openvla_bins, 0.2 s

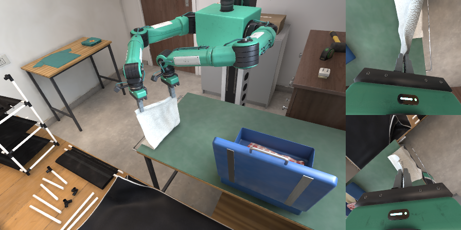R -162 -30 1068, 10 82 56, -53 -44 73, 5. L -2 -108 1131, 16 79 59, -53 -44 72, 5. Base. Camera 1610, -11 -75 -65

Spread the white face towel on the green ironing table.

131 123 124 130 132 132 7 133 125 122 130 132 131 0 128 128 128
